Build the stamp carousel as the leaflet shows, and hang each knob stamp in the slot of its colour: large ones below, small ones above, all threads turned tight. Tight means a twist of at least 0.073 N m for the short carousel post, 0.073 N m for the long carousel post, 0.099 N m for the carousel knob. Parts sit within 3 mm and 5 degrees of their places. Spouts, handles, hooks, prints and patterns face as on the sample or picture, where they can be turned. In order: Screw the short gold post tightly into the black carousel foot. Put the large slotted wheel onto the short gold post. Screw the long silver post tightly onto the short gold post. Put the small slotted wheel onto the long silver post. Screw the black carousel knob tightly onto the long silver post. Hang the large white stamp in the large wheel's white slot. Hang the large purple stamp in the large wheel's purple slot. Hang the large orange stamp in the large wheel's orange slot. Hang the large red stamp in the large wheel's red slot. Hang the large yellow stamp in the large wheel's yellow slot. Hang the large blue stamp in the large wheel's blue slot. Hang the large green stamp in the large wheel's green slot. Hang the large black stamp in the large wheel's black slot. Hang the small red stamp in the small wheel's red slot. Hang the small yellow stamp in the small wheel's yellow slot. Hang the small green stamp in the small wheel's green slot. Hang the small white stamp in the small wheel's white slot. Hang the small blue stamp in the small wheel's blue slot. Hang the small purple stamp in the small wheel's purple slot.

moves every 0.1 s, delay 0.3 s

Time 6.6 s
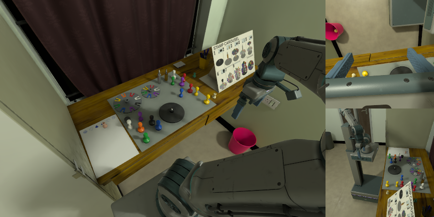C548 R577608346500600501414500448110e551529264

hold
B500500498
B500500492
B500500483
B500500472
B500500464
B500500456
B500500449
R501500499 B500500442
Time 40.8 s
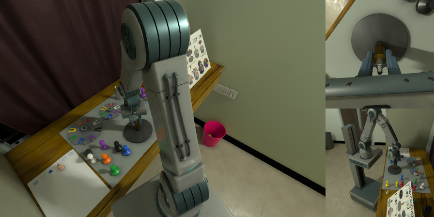C548 R466656366499600500400499499025e495529319

R500500499500559498500
R500500499500559498500
R500500499500559498500e490502495
R500500499500559498500
R500500499500559499500
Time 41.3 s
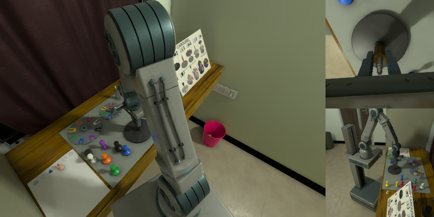C548 R466656366499600500459499591025e489529315

R500500499500559499500
R500500499500559499500
R500500499500546499500
R500500499499524499500
hold
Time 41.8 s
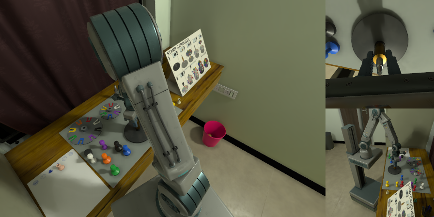C548 R466656366499600500549500587025e484529312

hold
R500500499499499499510
R500500499499499499508
hold
hold
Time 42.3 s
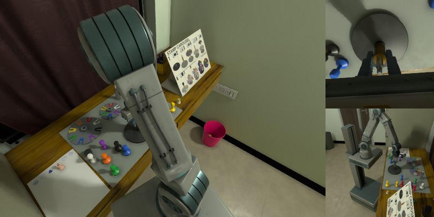C548 R466656366500600500567500574027e482530312

R501500500500496500500
R501500500500477500500
R500500500500456500500
R500500500499443501500
R500500500499441501500
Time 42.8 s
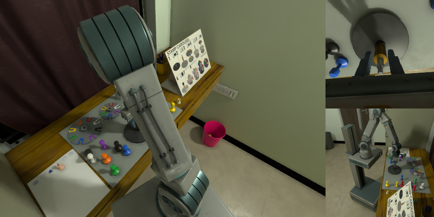C548 R467656365500600500557500582033e483530312

R500500500499441501500
R500500500500441501500
R500500500500441501500
R501500500499441500500
R500500500499441500500
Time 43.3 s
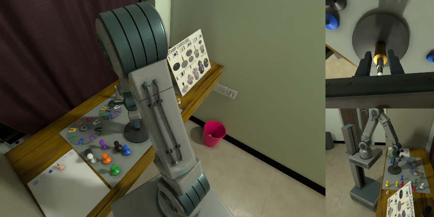C548 R466656365500600500459500591033e489529315

R500500501499441501500
R500500500499441501500
R500499500500441501500
R500500500500441501500
R500500500499441501500
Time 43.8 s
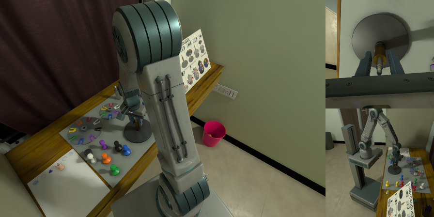C548 R467656366500600500401500510033e494529319

R500500500499441500500
R500500500499441500500
R500500500500441501500e515502509
R501500500499441501500
R501500500499441500500
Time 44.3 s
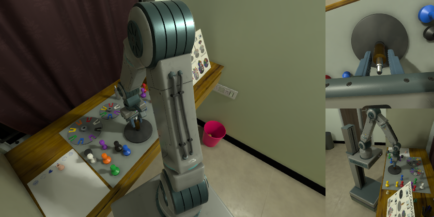C548 R466656365501600500450500413033e500529322

R500500500500441500500
R499500500500441501500
R500500500499441501500
R500500500499441501500
R500500500499442501500
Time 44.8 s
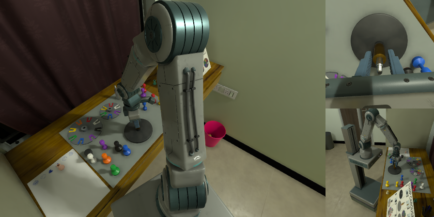C548 R467656365501600500541500409033e507530326

R500500500500442500500
R500500501500441500500
R500500500499441501500
R501500500499441501500
R501500500499441501500
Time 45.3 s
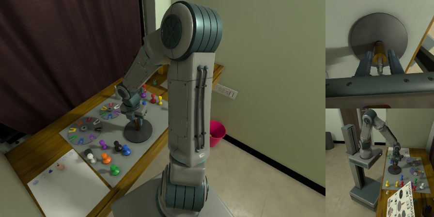C548 R466656365501600500599499490033e514533331

R500500500500445500500
R499500500500464500500
R500500500
hold
hold
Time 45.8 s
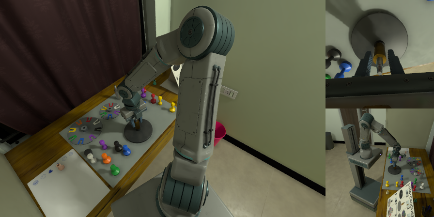C548 R466656365501600500568500573033e523537337

R500500500500500500490
hold
R500500500500500500497
hold
R500500500500513500500
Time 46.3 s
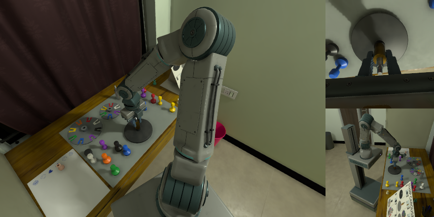C548 R466656365501600500566500575025e524537337

R500500500500535500500
R500500500500552500500
R500500500501558500500
R500500500501559499500
R500500500501559499500
R500500500501559499500
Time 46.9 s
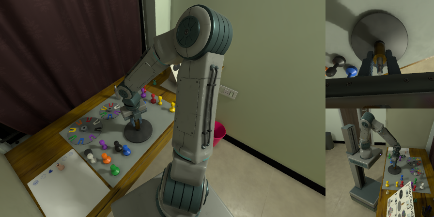C548 R466656366500600499595500532025e518534333

R500500500501559498500
R500500500501559498500
R500500500501559498500
R500500500500559498500
R500500499500558498500
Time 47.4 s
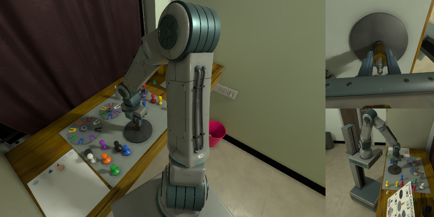C548 R466656366499600500575500434025e509531327

R500500499500558498500
R500500499500559499500
R500500499500559499500
R500500499500559499500
R500500499500559498500
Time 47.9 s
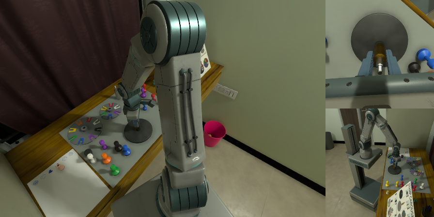C548 R466656365500600500480500402025e502529323

R500500499500559498500
R500500499500559498500
R500500499500559498500
R500500499500559498500e491500496
R500500499500559498500
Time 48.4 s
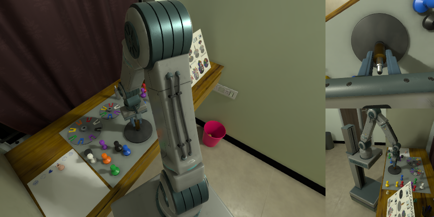C548 R466656366500600500405500468025e496529319

R500500499500559498500
R500500499500559498500
R500500499500559498500
R500500499500559498500
R500500499500558498500
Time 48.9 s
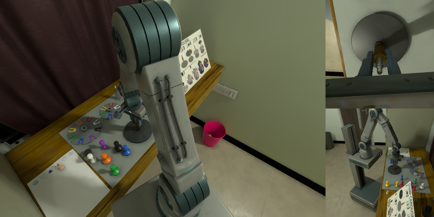C548 R466656366499600500425499566025e491529317

R500500499500558498500
R500500499500556498500
R500500499500551499500
R500500499500542499500
R500500499499534499500
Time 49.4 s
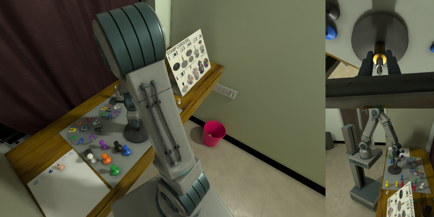C548 R466657366500600500519500598025e485529313

R500500499499526499500
R500500499499521499500
R500500499499514499500
hold
R500500499500503500500
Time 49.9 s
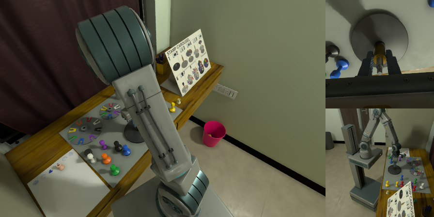C548 R466657366500600500575500566025e481530311

hold
hold
R500500499499501500517
hold
hold
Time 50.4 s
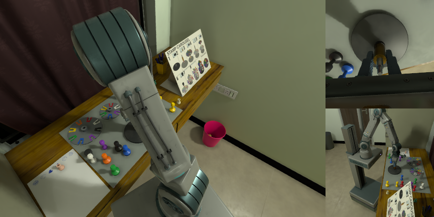C548 R466657366500600500579500561025e480530311

R501500500
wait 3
R500492500
R500482500
R500472500501499499500
R498467501501498499508
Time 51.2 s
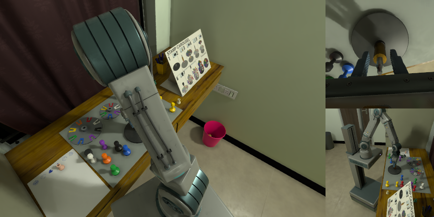C548 R467656365500600499580500560042e481530310

R491471505500496500500
R482481509500494500500
R466495509500491500500
R450505506500489500500
R440513502500487500500
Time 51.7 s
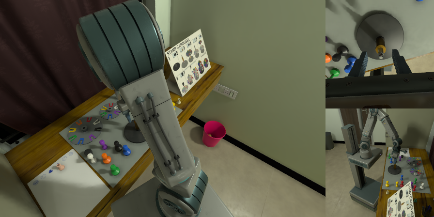C548 R464643367500600500577500563050e486526304

R437518500500487500500
R437520498500486500500
R437520497500486501500
R437520497500486501500
R437521498500486501500
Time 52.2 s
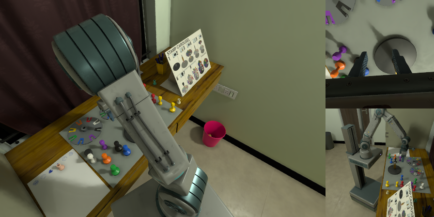C548 R437647368501600500563499578050e469535309

R439520498500486501500
R445518498500488501500e472529510
R459513499500491501500e480523508
R474509500500494500500e487516505
R488504500
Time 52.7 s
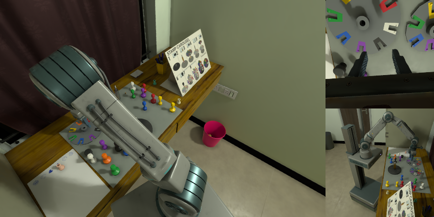C548 R405657367501600500541500591050e451550313

R496501500
hold
hold
hold
hold
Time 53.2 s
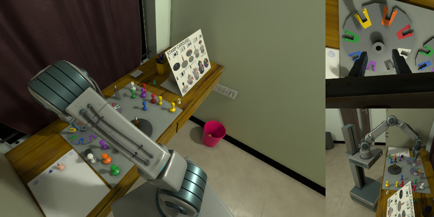C548 R395661367501600500534500594050e447554315

R499507499500500501500
R498515499
R498521499
R498520500
R499516500
R500511500
R501506500
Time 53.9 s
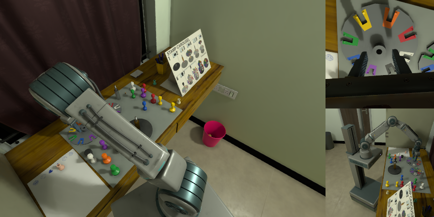C548 R395668366500600500534500594050e445558316

hold
hold
R500500500500500500473
hold
hold
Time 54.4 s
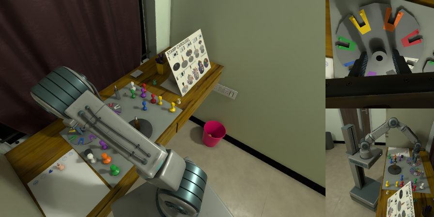C548 R395671366500600500534500594050e444559317

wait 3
R500492500500499500490
R503482500500498500500
R512472500500493500500
R525467499500489500500
R540464500500484501500
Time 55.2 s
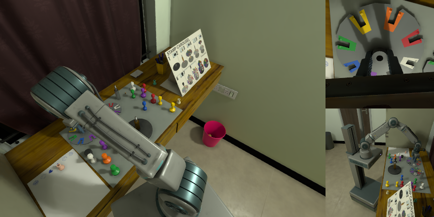C548 R395669366500600500534500594029e446558316

R551463500500481500500
R558464499500480500500
R559466499499480499500
R561468499499480499500
R561469500500480500500
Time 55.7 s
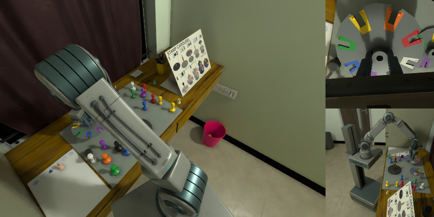C548 R412652366499600501509499600029e463540313

R562472499500480500500
R563476499500480499500
R562483499499481499500
R558490499499483500500
R544500500499486500500
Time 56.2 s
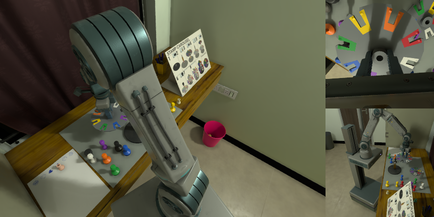C548 R443637366499600501474499597029e488526306

R528508500500490499500
R513515500500495499500
R504517500500498500500
R501512500
hold
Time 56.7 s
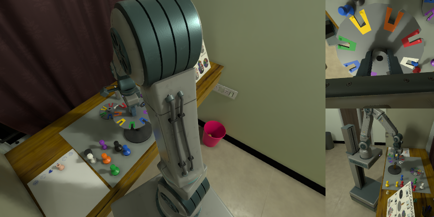C548 R466636365500600500451499587029e497523303

R500500500
hold
hold
R500502501500500499500
R500504501
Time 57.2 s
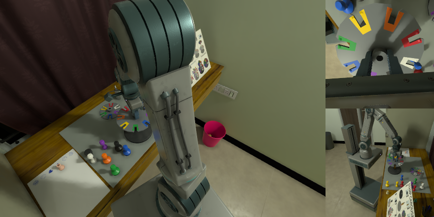C548 R467640365499600500450500587029e496524305

R499505501
R500505500
R500505500
R500505500
R500505500
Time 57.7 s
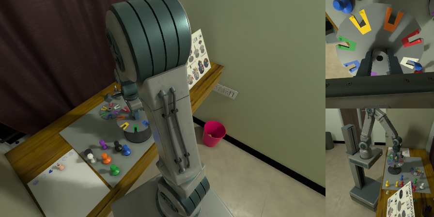C548 R467642366500600500450500587029e495525306

R501506500
R501506500
R500505500
R500505500
R500505500
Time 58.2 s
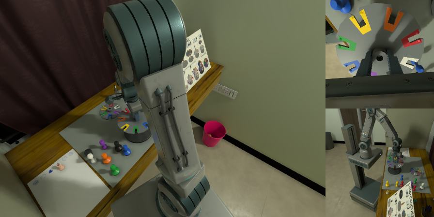C548 R467645366500600500450500587029e493525308

R500506500
R500506500
R500505500
R500505500
R500505500
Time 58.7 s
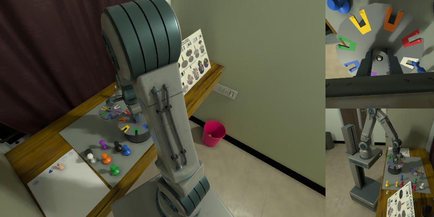C548 R467648366500600500450500587029e492526310

R500505500500500500513
R500503500
hold
hold
hold
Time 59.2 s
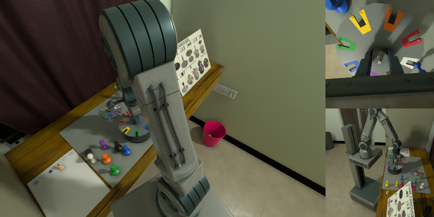C548 R467650366500600500450500587042e491527311

hold
R500493500
R500484500500499500500
R499475502500492500500
R496472507500483500500
R490476517500474500500
R483484528500467500500
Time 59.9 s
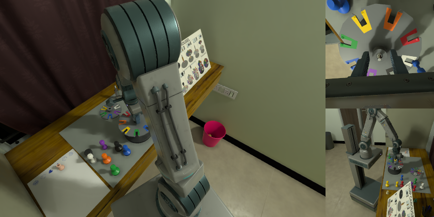C548 R466644366500600500446500584042e493525308

R476493540499459500500
R471499547499453500500
R470503550500450501500
R470504549500449501500
R470504550500449501500
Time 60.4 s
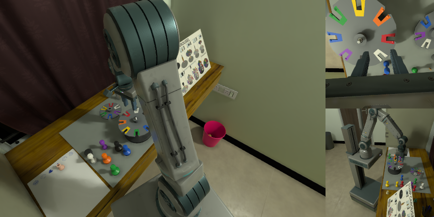C548 R455637384501600500404501528042e490529316

R469505550500449501500
R469506550500449501500
R470505549500449500500
R472505547500452500500
R474505543500457501500
